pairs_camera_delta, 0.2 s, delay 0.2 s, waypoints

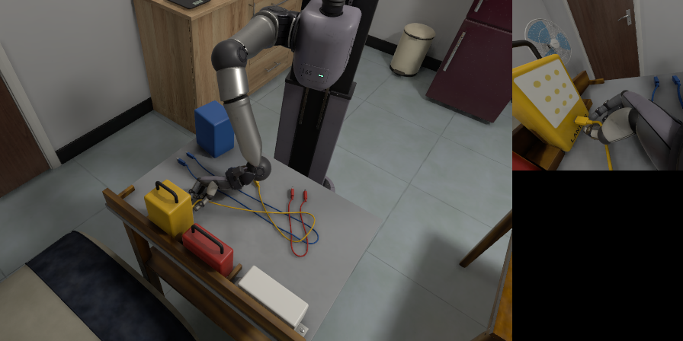R -168 92 924, -53 81 -24, -81 -41 42, 5, tips 13 27 104, 13 52 106, 5 36 63, -9 34 56. Base. Camera 788, 7 -68 -73

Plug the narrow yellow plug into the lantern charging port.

position x=+1 y=-1 z=+3 rotation rx=-3.6 ry=+0.8 rz=+0.3 grip=-1 thumb thumb_x=+0 thumb_y=+0 thumb_z=+0 index index_x=+0 index_y=+0 index_z=+0 middle middle_x=-1 middle_y=+0 middle_z=+0 ring ring_x=+0 ring_y=+0 ring_z=+0 | base forward=+0 left=+0 turn_left=+0.0
